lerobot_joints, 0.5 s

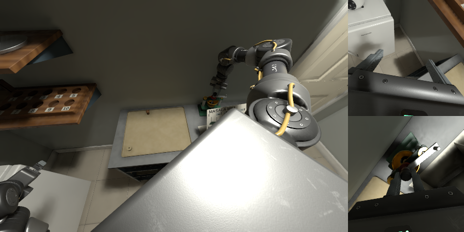R joints 86 74 -114 65 -64 10 -28, 398 -704 210, 0 0 -100, -93 -36 0, 27. L joints 12 1 11 135 -27 -102 29, 512 324 338, 69 21 -69, 29 -96 0, 110. Torso joints 945. Base. Head -41 54. Camera 106 -48 812, 45 -38 -81, -65 -76 0
{"right_j1.pos": 86.0, "right_j2.pos": 74.2, "right_j3.pos": -114.0, "right_j4.pos": 64.8, "right_j5.pos": -64.1, "right_j6.pos": 10.4, "right_j7.pos": -28.0, "right_grip.pos": 24, "left_j1.pos": 11.7, "left_j2.pos": 0.8, "left_j3.pos": 11.1, "left_j4.pos": 135.2, "left_j5.pos": -26.9, "left_j6.pos": -102.2, "left_j7.pos": 29.5, "left_grip.pos": 100, "t1.pos": 945.4, "forward.pos": 0.0, "left.pos": 0.0, "turn_left.pos": 0.0, "pan.pos": -40.5, "tilt.pos": 53.8}

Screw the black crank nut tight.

{"right_j1.pos": 82.8, "right_j2.pos": 73.9, "right_j3.pos": -110.0, "right_j4.pos": 63.3, "right_j5.pos": -64.9, "right_j6.pos": 9.9, "right_j7.pos": -7.9, "right_grip.pos": 14, "left_j1.pos": 11.8, "left_j2.pos": 0.9, "left_j3.pos": 10.8, "left_j4.pos": 135.1, "left_j5.pos": -27.2, "left_j6.pos": -102.3, "left_j7.pos": 29.9, "left_grip.pos": 100, "t1.pos": 945.3, "forward.pos": 0.0, "left.pos": 0.0, "turn_left.pos": 0.0, "pan.pos": -40.5, "tilt.pos": 53.8}
